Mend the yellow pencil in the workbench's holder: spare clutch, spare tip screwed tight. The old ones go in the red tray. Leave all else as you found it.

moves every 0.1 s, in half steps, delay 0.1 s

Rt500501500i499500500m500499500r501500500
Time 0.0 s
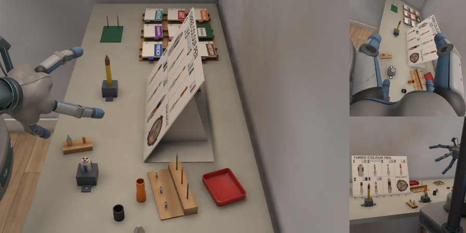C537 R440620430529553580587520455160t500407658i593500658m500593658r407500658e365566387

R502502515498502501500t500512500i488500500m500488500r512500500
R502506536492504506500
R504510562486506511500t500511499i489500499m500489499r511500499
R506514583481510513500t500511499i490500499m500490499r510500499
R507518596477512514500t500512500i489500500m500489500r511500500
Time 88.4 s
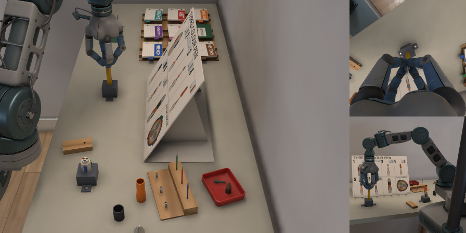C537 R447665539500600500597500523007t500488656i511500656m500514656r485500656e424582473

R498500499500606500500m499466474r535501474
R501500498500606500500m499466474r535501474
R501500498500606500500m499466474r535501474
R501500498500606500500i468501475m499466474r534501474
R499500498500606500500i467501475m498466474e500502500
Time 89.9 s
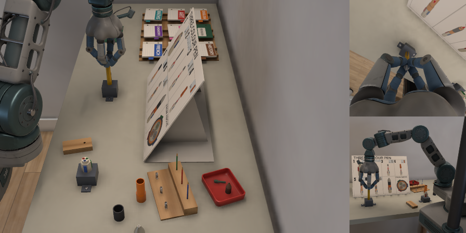C537 R447665539500600500485500401008t500485657i512500656m500512655r485500656e423580474

Rt500497500i503500500m500503500r497500500
Rt500495500i504500500m500504500r495500500
Rt500493500i510500499m500508500r492500500
Ri509500500m500508501r495500500
Ri506500501r497500501
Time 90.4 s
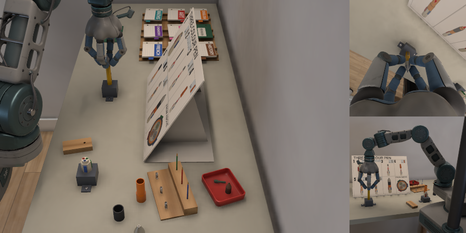C537 R447665539500600500486500401022t500478657i520500657m500519656r478500656e423581474

R500496500i502500501
R500476500t500500501m500501501
R499454498m500501501
R496434493508496494500
R491424487516492488500
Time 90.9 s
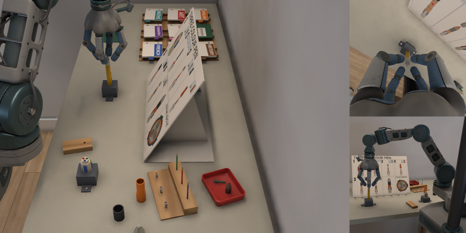C537 R447658539501600501486501401028t500476658i523500657m500523657r476500657e422579473

R487432481522490482500
R485450479525488478500
R484462478526486476500
R484468476524488476500
R485470479523488478500
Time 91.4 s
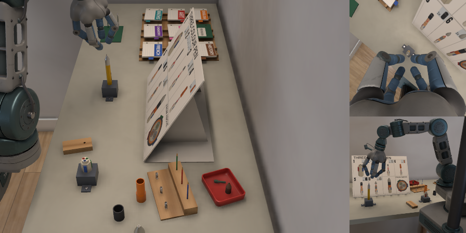C537 R443643535518596524499524403028t500476658i523500657m500524657r476500657e414570453

R487474481521488479500
R490478484518492482500
R493486489512494487500
R495494496
R498498499
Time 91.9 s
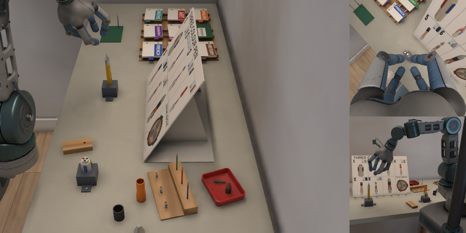C537 R441637531530587540512539408028t500476658i523500657m500524657r476500657e409566437

hold
hold
hold
hold
hold
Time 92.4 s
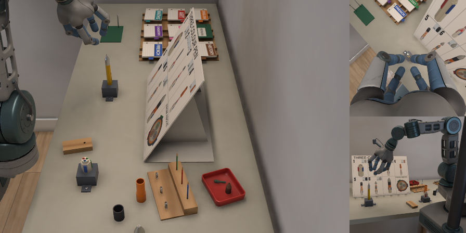C537 R441637531530587540512538408028t500476658i523500657m500524657r476500657e409566436

hold
hold
hold
hold
hold
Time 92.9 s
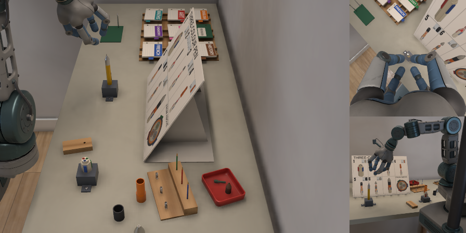C537 R441637531530587540512538408028t500476658i523500657m500524657r476500657e409566436

done
